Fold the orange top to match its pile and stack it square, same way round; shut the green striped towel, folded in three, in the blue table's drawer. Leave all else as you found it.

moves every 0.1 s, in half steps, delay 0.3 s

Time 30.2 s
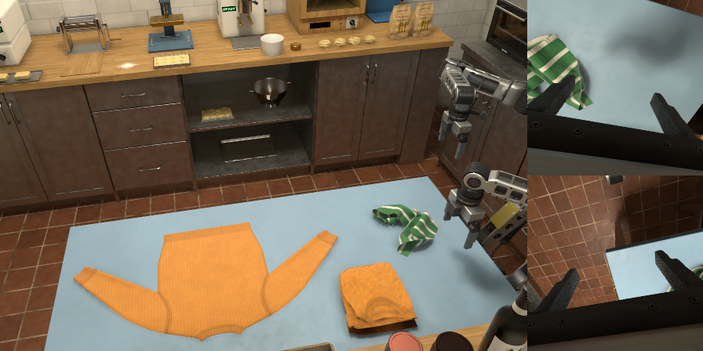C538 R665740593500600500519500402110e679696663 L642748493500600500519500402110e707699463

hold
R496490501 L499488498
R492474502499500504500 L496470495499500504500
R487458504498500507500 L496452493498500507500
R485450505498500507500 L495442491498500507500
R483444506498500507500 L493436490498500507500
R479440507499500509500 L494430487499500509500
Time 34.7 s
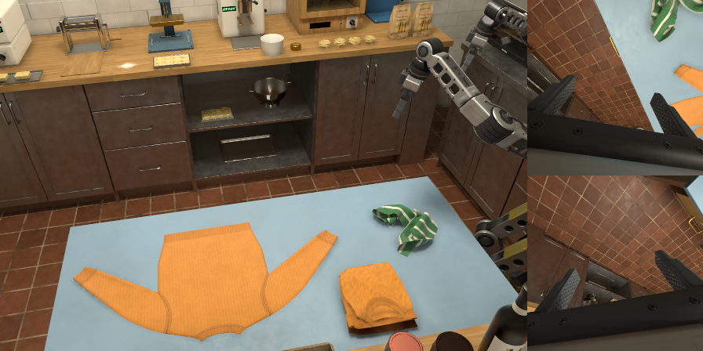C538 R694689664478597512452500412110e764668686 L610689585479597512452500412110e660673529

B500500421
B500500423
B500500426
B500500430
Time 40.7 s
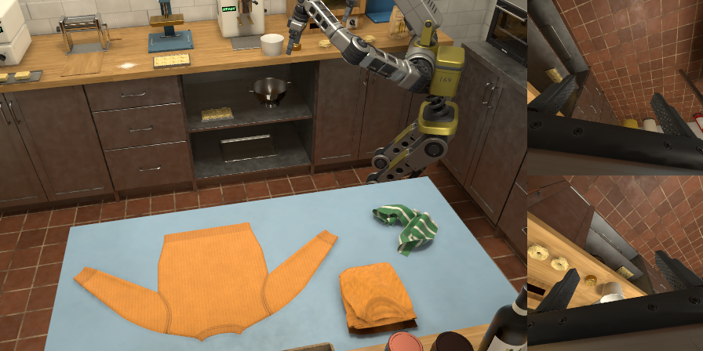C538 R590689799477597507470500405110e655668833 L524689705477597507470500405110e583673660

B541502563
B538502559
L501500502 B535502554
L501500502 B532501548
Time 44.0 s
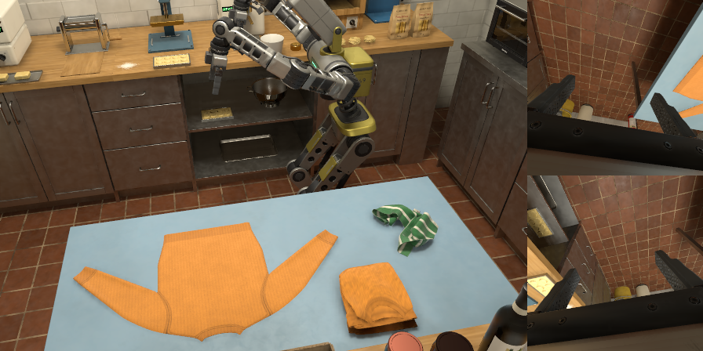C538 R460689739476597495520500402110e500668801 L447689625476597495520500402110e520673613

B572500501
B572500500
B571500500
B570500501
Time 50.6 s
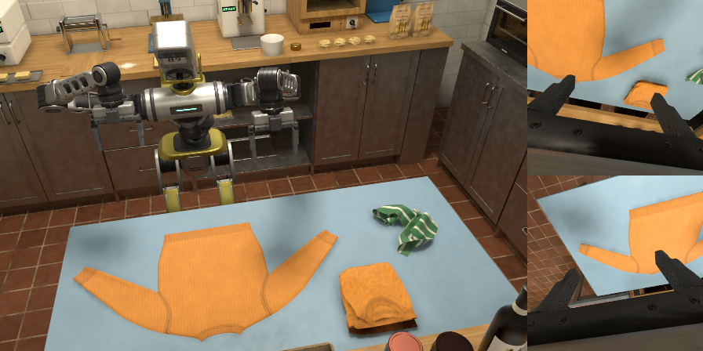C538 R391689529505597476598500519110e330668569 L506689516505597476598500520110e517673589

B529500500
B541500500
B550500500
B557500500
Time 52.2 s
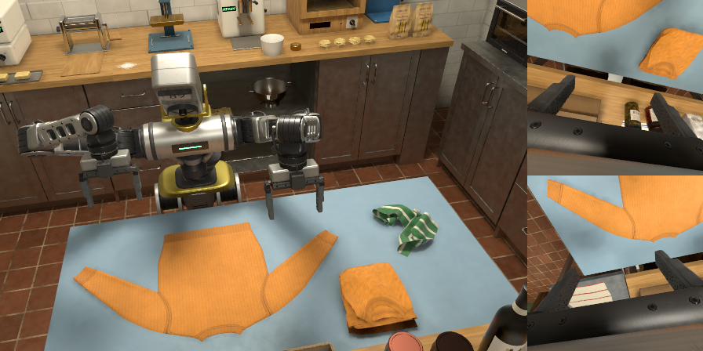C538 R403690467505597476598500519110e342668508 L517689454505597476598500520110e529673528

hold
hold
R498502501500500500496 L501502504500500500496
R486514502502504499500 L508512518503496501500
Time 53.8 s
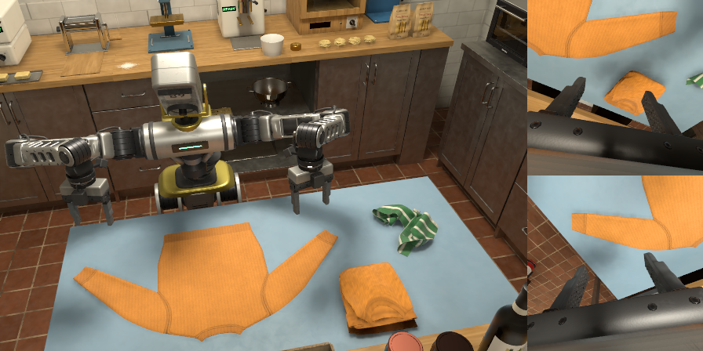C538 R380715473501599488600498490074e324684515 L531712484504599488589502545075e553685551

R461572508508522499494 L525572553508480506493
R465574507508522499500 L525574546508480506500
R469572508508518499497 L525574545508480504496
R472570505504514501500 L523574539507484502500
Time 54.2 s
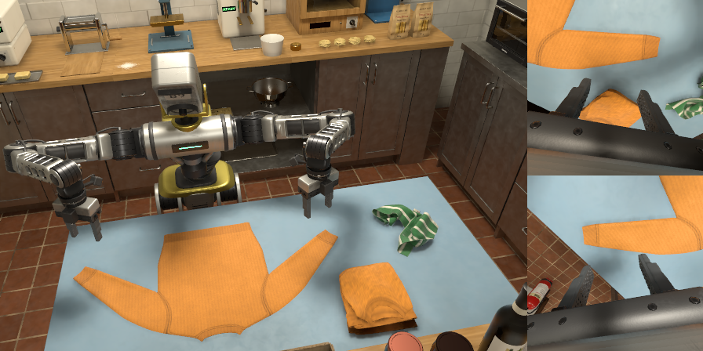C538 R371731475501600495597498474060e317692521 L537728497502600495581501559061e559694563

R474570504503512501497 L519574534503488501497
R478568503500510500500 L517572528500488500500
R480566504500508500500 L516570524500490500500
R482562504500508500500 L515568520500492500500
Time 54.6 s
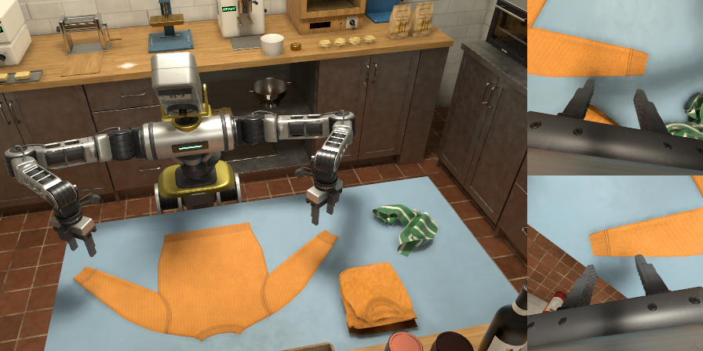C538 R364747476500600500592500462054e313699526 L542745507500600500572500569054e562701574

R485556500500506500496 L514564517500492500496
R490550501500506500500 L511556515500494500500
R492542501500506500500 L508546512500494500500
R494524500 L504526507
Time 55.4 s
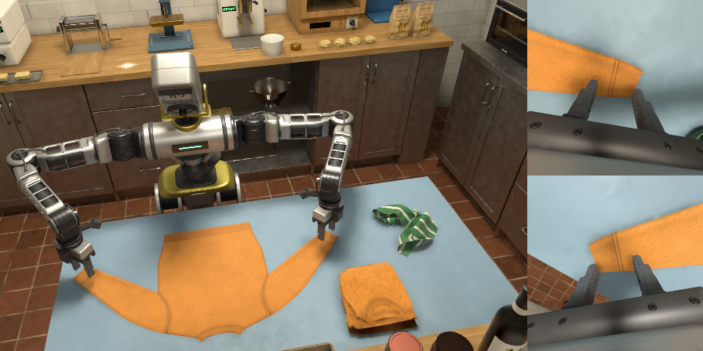C538 R358768477500600501588500453050e311705530 L547768514500600500564500577050e563707584

R502504499 L500504500
R500508500 L500510500
R500512500 L500512500
R501512502 L500512500
R501512502 L500512500
R500510500498500501500 L500510500
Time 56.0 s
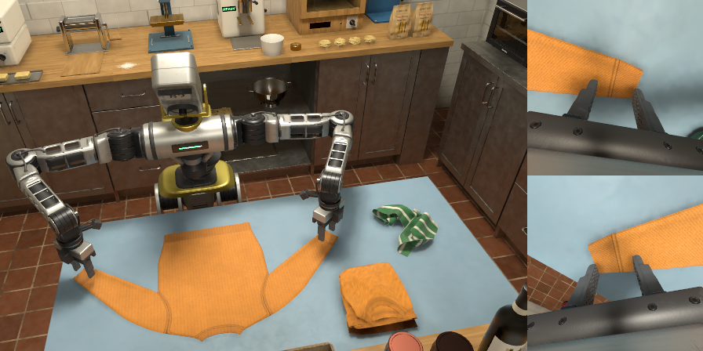C538 R358769477500600500588500453050e311705530 L547769514500600500564500577050e563707584

R500510500 L500510500
R500512500 L500512500
R500512500 L500512500
R500512500 L500512500
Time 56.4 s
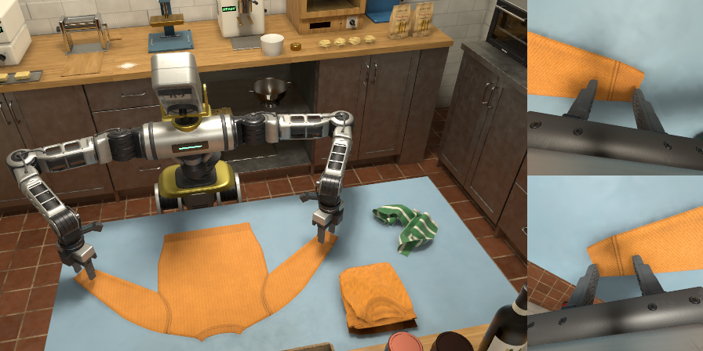C538 R358772477500600500588500453050e311706530 L547772514500600500564500577050e563708584

R500510500 L500512500
R500510500 L500510500
R500510500e504494499 L500510500
R500510500 L497508499
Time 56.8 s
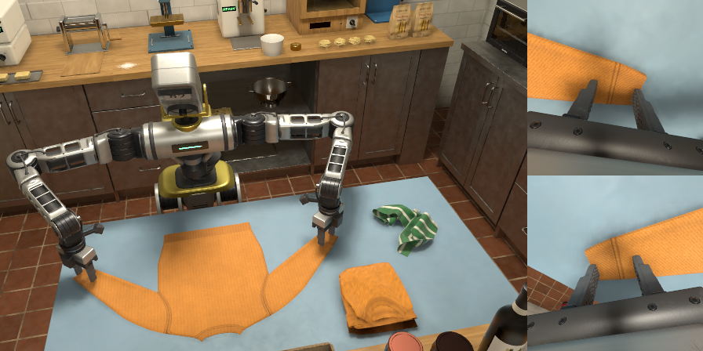C538 R358774477500600500588500453050e311706530 L547774514500600500564500577050e563708583

hold
L500504500
R500500500 L500500500
hold
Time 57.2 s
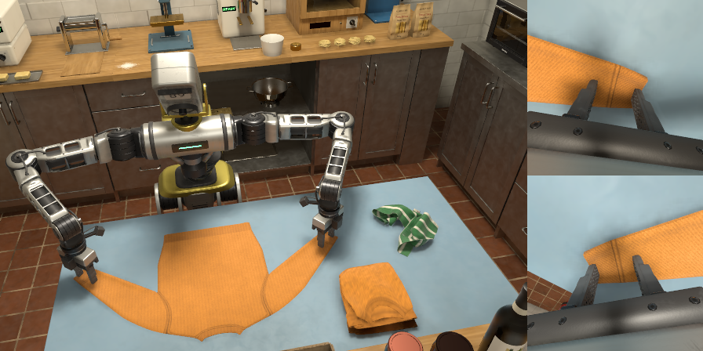C538 R358776477500600499588500453050e311705529 L547776514500600500564500577050e563708583

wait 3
R500502500
L501502502
R500504500 L501504502
hold
L500504500
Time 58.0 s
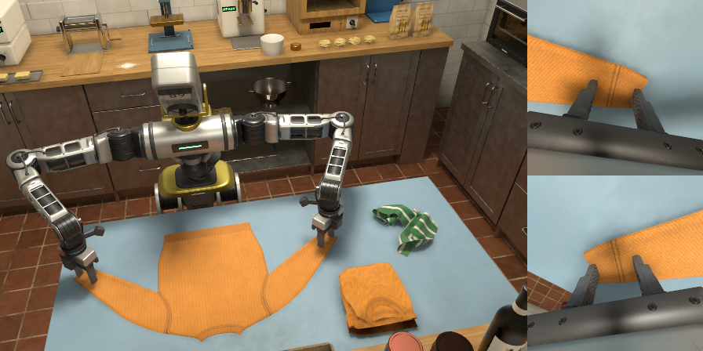C538 R358776477500600500588500453050e311706529 L547776514500600500564500577050e563708583

R500506500 L500506500
hold
R500504500500500500494 L500506500500500500493
hold
R500506500
hold
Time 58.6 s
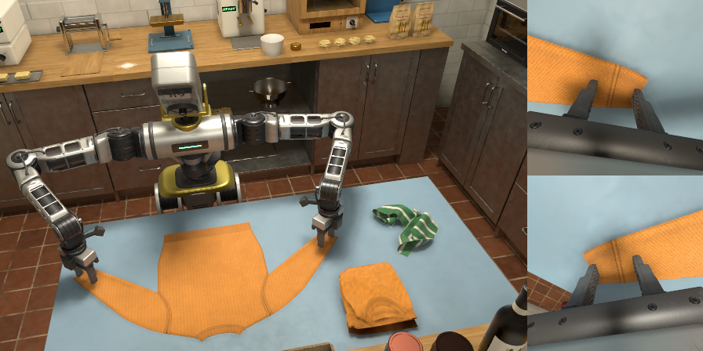C538 R358776477500600499588500453050e311705529 L547777514500600500564500577050e563708583

hold
R500504500
hold
hold
R500506500
hold
hold
R500504500
hold
R500506500
hold
L500508500
hold
R500504500 L500506500
hold
R500506500
hold
hold
hold
hold
hold
R500504500
hold
R500506500
hold
hold
hold
hold
hold
hold
hold
hold
hold
R500504500
L500508500
R500506500
L500506500
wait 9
R500506500500500500493 L500508500500500500494
hold
L501506502
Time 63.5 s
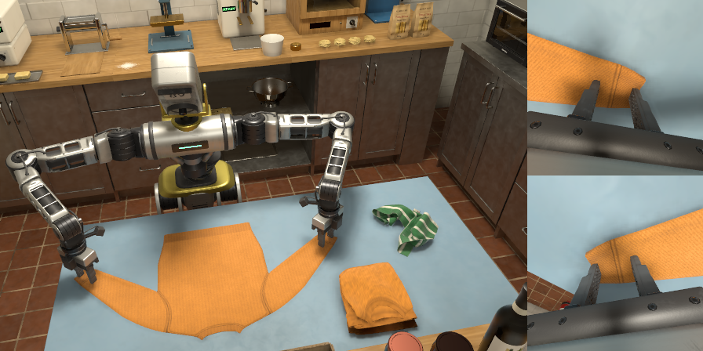C538 R358776477500600499588500453044e311706529 L547777514500600500564500577044e563708583

hold
R501506502502500499494 L500506500500500500494
hold
hold
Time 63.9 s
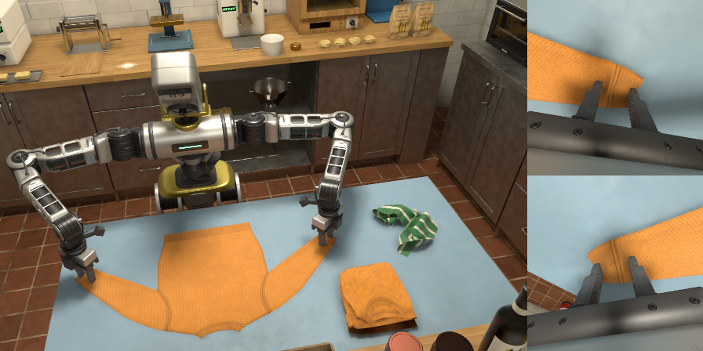C538 R358777477500600499588500453037e311706529 L547777514500600499564500577038e563708583

hold
hold
hold
hold
hold
R500504500
hold
R500506500
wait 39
R500504500500500500494 L500506500503500501493
hold
R500506500 L500506500500500500500
R501506502500500500497
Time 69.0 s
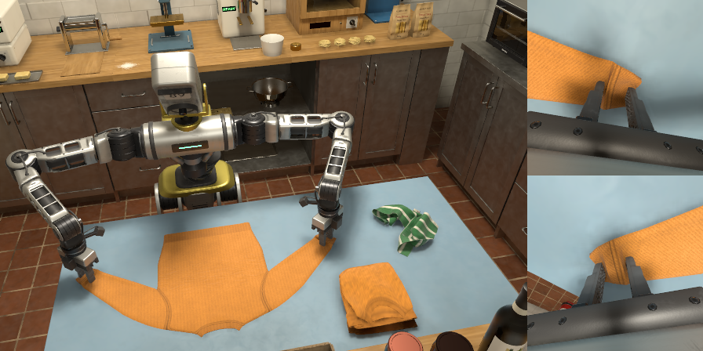C538 R358776477500600500588500453031e311706529 L547777514500600499564500577032e563708583

hold
hold
R500506500500500500496 L500506500500500500494
hold
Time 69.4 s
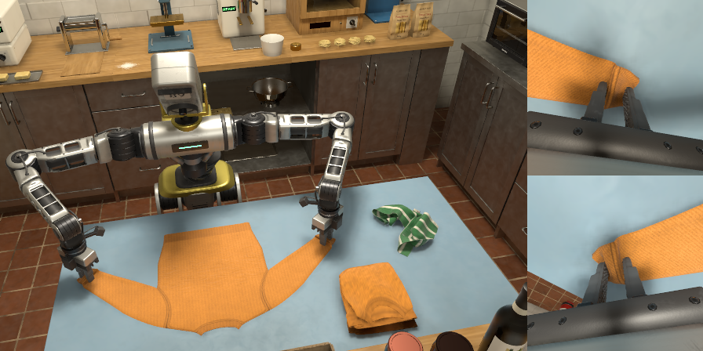C538 R358776477500600500588500453023e311706529 L547777514500600500564500577025e563708583

hold
hold
hold
hold
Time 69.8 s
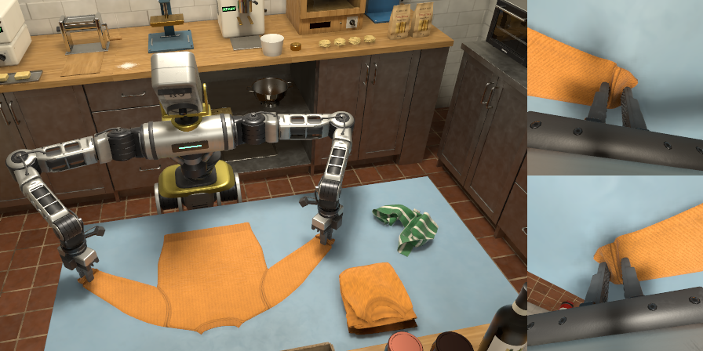C538 R358776477500600499588500453019e311706529 L547777514500600500564500577019e563708583

hold
hold
hold
L501504502
hold
L500506500
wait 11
L500504500
hold
hold
L500506500
hold
hold
hold
hold
hold
hold
L500504500
hold
L500506500
hold
hold
hold
hold
hold
L500504500
hold
hold
L500506500
hold
hold
hold
hold
hold
R498506501500500500494 L500504500500500500494
hold
hold
R500506500502500499497 L501506502500500500497
hold
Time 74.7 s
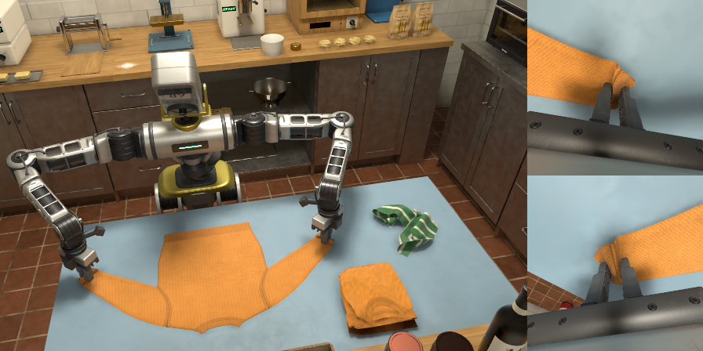C538 R358776477500600499588500453013e311706529 L547776514500600499564500576013e563708583

hold
R500508500500500500497 L500506500503500501497
R500506500
R500506500500500500495 L500506500502500499495
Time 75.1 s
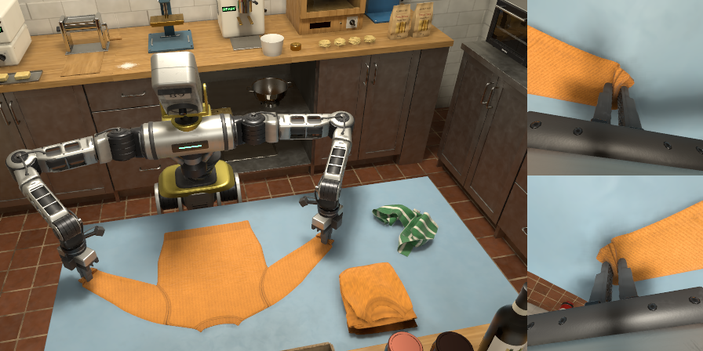C538 R358776477500600500588500453010e311706529 L547777514501600499564500576010e563708583

hold
L500504500500500500500
hold
hold
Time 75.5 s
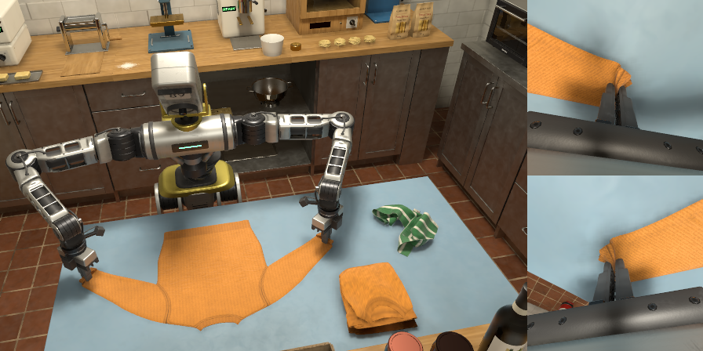C538 R358776477500600499588500453004e311706529 L547777514500600500564500576004e563708583

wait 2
R501502502500498500500 L494492500500504500500
R503496503500496500500 L487478500500510500500
R505490503500496500500 L485468499500512500500
R507486502500494500500 L483464499502512499500
R509484501502494499500 L478460497503514501500
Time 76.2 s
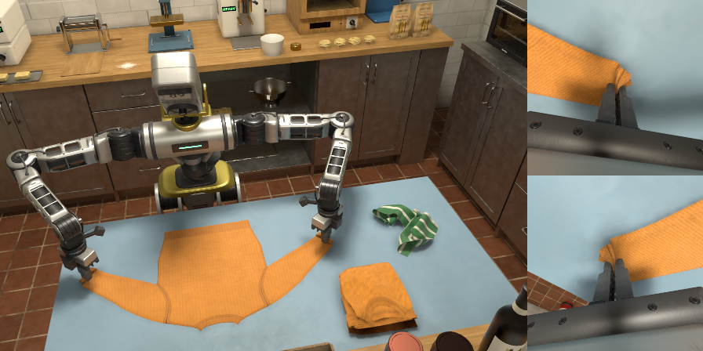C538 R358776477500600499589500454004e311706529 L546776514500600500565500576004e563708583

R509482501502494499500 L473458496501516502500
R509482501500494500500 L470458497500518500500
R509480503500492500500 L468456498500518500500
R510480505500492500500 L465456496500518500500
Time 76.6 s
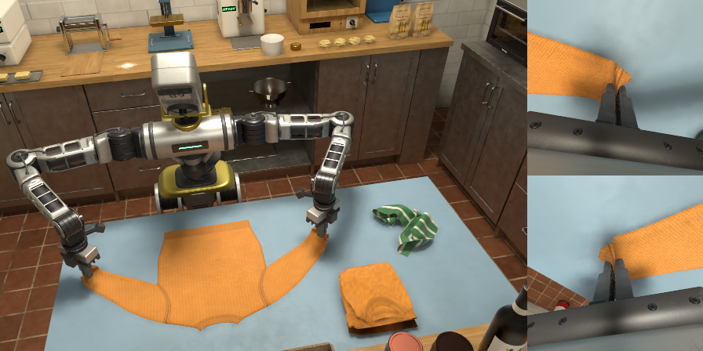C538 R360774478500600500590500457004e311705529 L542768514500600500573500569004e563707582

R511480503500492500500 L460456494500520500500
R513480502500492500500 L455456496500522500500
R514478504502492499500 L452456494500522500500
R514478506502492499500 L448460494501522502500
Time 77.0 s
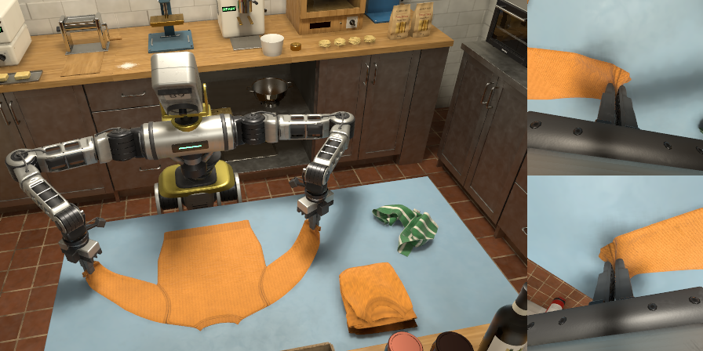C538 R362769478500600500593500462004e311704529 L535758513500600500581500558004e563706579

R514478504500490500500 L444462495501522502500
R516478503500490500500 L441466494500522500500e493478458
R516478505500490500500 L439470492500524500500e489476453
R518478505500490500500 L435474494500524500500e486476450
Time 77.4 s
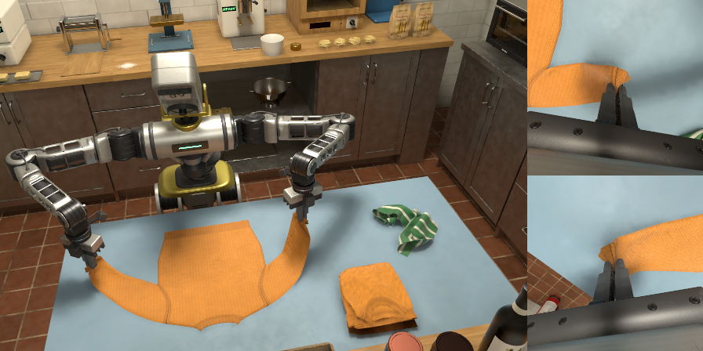C538 R365764479500600501595500468004e312703527 L525749511500600500590500544004e562703572

R518476505500490500500 L433480494500524500500
R518476505500490500500 L432486492500524500500
R520480504499490498500 L431492493501524502500
R521480506499490498500 L430498491501524502500
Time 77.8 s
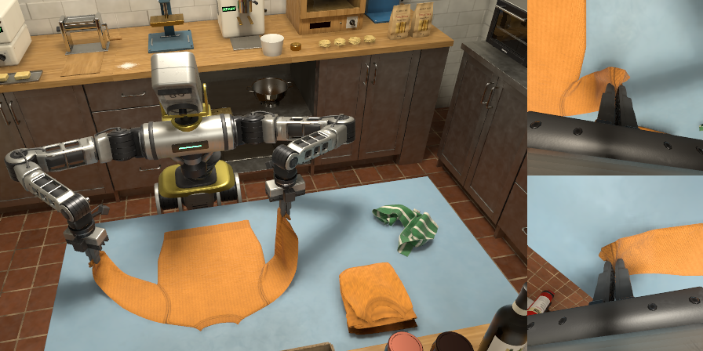C538 R368760480500600500597500474004e313702526 L513742510500600500595500530004e560698562

R521478506500490500500 L430504491500526500500
R521480506500490500500 L431510493500526500500e465486442
R521482506502490499500 L433514494500524500500
R521482506500490500500 L435520494501524502500
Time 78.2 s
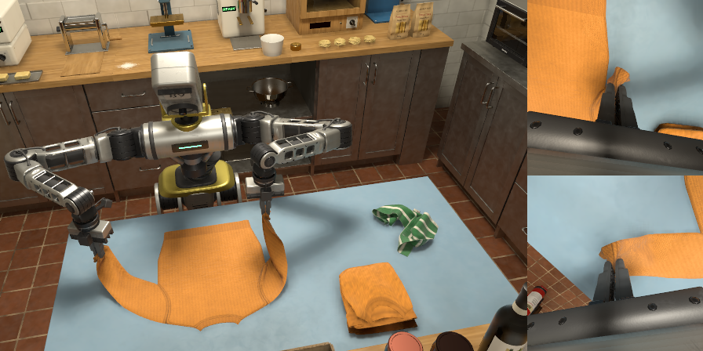C538 R373754481500600500598500483004e314700524 L496739508500600500600500510004e555695549

R523482505500490500500 L437526493501524502500
R523482507500490500500 L441532494500522500500
R521484506500492500500 L443534493498522501500
R521486506500492500500 L446538494498522501500
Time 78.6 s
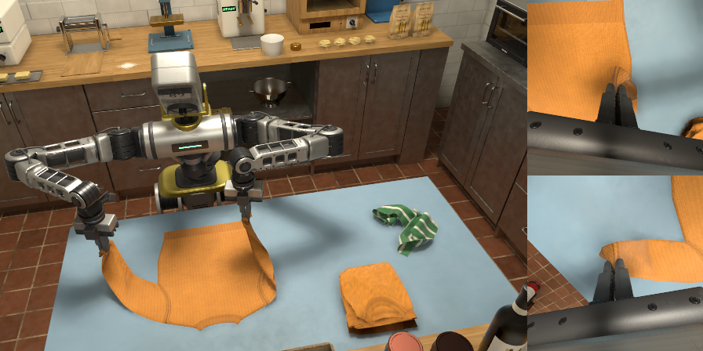C538 R377750482500600500599500489004e316698521 L483742507501600500600499493004e546693536

R521488506500490500500 L450540495500522500500e463514464
R521488506500490500500e511484488 L456542495501522502500e461514470
R521488506502492499500e510482491 L458542495501520502500
R521488506500492500500 L463542495500520500500
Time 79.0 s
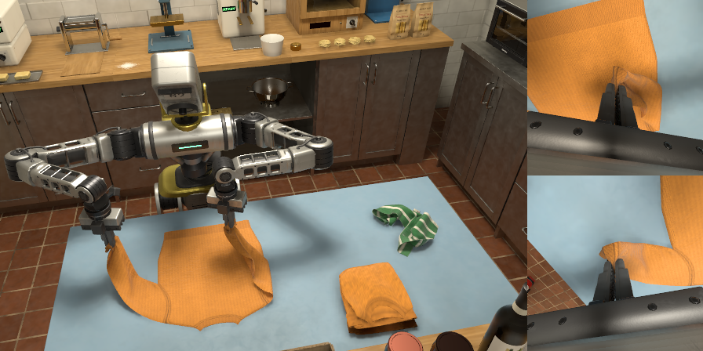C538 R382746484500600500600500496004e319696517 L468750505501600500597499474004e537696525

R518490505500492500500 L467542496498518501500
R518492505500492500500 L470540499498518501500
R518492505500494500500 L474538498500516500500
R516494505500494500500 L478536497500516500500
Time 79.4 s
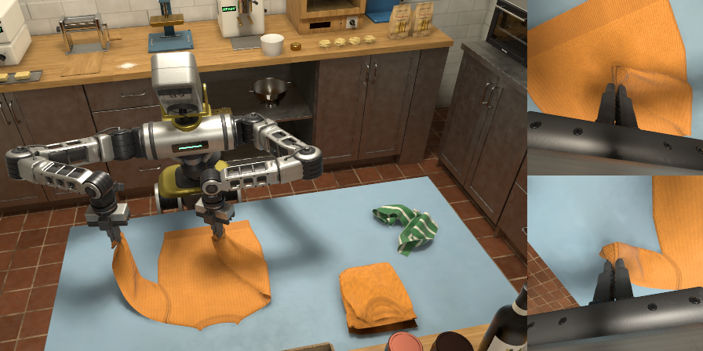C538 R387744485500600500600500503004e321692515 L459760504500600501591500459004e529699518

R514494504500494500500 L480536498500514500500
R514494504499494498500 L483532499500512500500
R511496503 L487528498500512500500
R507498502500498500500 L493516498
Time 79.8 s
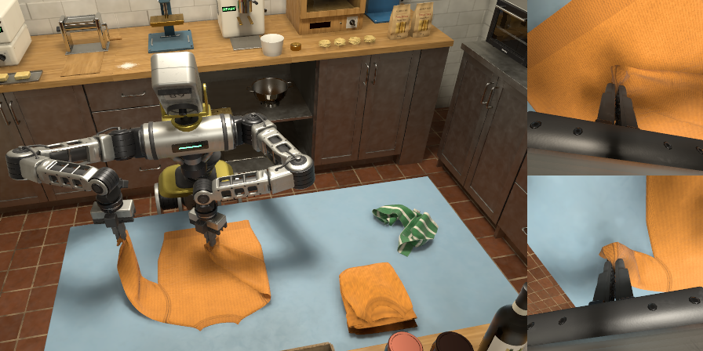C538 R391742486500600500600500508004e324691512 L453768504500600500585500448004e523704515

hold
hold
hold
hold
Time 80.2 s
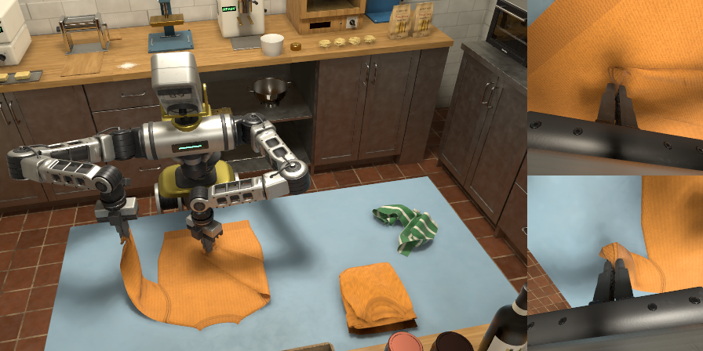C538 R393741487500600500599500511004e325690511 L450774503501600500581499441004e520708513

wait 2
L495500504491502490500
L492500507483502478500
L489498506479500473500
L491496505478500471500
L495496504480502471500
